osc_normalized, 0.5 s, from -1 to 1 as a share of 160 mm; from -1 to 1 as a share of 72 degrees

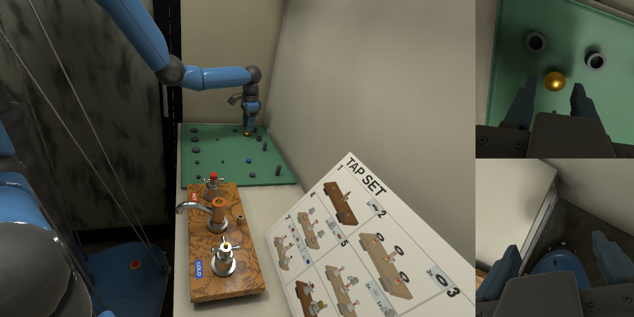R 344 -463 132, 18 -16 -97, -68 -73 0, 94. L 556 443 53, 7 2 -100, 29 -96 0, 46. Base. Camera 433 -507 511, 8 83 -56, 99 -2 11

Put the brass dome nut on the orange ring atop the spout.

[0.000, 0.000, 0.000, 0.000, 0.000, 0.000, -1.00, 0.004, -0.004, -0.156, 0.000, 0.001, -0.007, 0.03, 0.000, 0.000, 0.000]
